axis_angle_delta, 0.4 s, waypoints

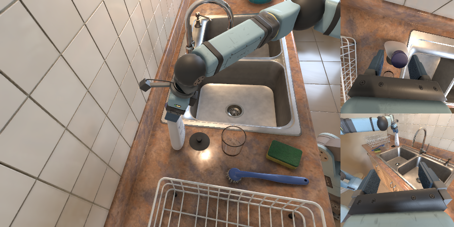R 634 -115 1216, -11 99 -7, 98 12 14, 94. L 502 857 1126, 26 27 -93, 72 -70 0, 60. Camera 152 1001 1614, 56 -20 -80, -54 -83 -16

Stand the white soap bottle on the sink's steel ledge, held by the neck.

right position: 0.0 0.0 0.0
left position: 0.0 0.0 0.0; gripper: 0.5
